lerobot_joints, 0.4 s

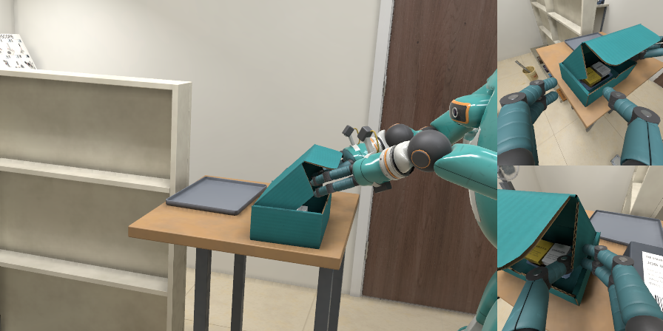R joints 50 22 -61 109 -5 -64 149, 493 97 112, 78 46 -42, 50 -86 0, 1, tips 0 -9 145, 12 11 147, -12 7 146. L joints -18 57 21 128 -99 41 -110, 395 354 160, 76 -44 -47, -51 -86 -1, 68, tips 0 43 146, 12 -42 147, -12 -42 147. Torso joints 484. Base. Camera 181 1439 447, 34 -91 -23, -93 -36 5
{"right_j1.pos": 49.6, "right_j2.pos": 21.6, "right_j3.pos": -60.8, "right_j4.pos": 109.1, "right_j5.pos": -4.9, "right_j6.pos": -63.6, "right_j7.pos": 148.9, "right_grip.pos": 1, "right_thumb_x.pos": 0.0, "right_thumb_y.pos": -9.0, "right_thumb_z.pos": 145.0, "right_index_x.pos": 11.5, "right_index_y.pos": 10.9, "right_index_z.pos": 147.5, "right_middle_x.pos": -11.5, "right_middle_y.pos": 7.0, "right_middle_z.pos": 146.1, "left_j1.pos": -18.3, "left_j2.pos": 57.2, "left_j3.pos": 21.0, "left_j4.pos": 127.9, "left_j5.pos": -98.8, "left_j6.pos": 41.3, "left_j7.pos": -110.5, "left_grip.pos": 54, "left_thumb_x.pos": 0.0, "left_thumb_y.pos": 43.0, "left_thumb_z.pos": 145.8, "left_index_x.pos": 11.5, "left_index_y.pos": -41.7, "left_index_z.pos": 147.2, "left_middle_x.pos": -11.5, "left_middle_y.pos": -41.8, "left_middle_z.pos": 146.8, "t1.pos": 483.8, "forward.pos": 0.0, "left.pos": 0.0, "turn_left.pos": 0.0}

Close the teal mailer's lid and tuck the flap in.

{"right_j1.pos": 49.8, "right_j2.pos": 21.6, "right_j3.pos": -60.9, "right_j4.pos": 108.9, "right_j5.pos": -4.6, "right_j6.pos": -63.5, "right_j7.pos": 148.8, "right_grip.pos": 0, "right_thumb_x.pos": 0.0, "right_thumb_y.pos": -2.5, "right_thumb_z.pos": 141.9, "right_index_x.pos": 11.5, "right_index_y.pos": 6.0, "right_index_z.pos": 146.2, "right_middle_x.pos": -11.5, "right_middle_y.pos": 1.9, "right_middle_z.pos": 144.0, "left_j1.pos": -9.2, "left_j2.pos": 68.5, "left_j3.pos": 21.8, "left_j4.pos": 118.4, "left_j5.pos": -78.0, "left_j6.pos": 54.9, "left_j7.pos": -125.4, "left_grip.pos": 54, "left_thumb_x.pos": 0.0, "left_thumb_y.pos": 43.4, "left_thumb_z.pos": 145.8, "left_index_x.pos": 11.5, "left_index_y.pos": -42.0, "left_index_z.pos": 146.9, "left_middle_x.pos": -11.5, "left_middle_y.pos": -42.2, "left_middle_z.pos": 146.8, "t1.pos": 483.6, "forward.pos": -0.1, "left.pos": 0.0, "turn_left.pos": 0.0}
